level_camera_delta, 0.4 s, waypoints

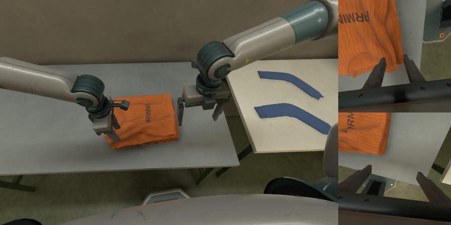R 109 474 296, 0 100 -1, 99 0 17, 128. L -220 553 278, 0 100 1, 16 1 -99, 49. Base. Head -8 55. Camera 1482, 0 82 57, 100 0 0

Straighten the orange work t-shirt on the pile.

R500500500500500500500 L556488536499500500500 B500500500
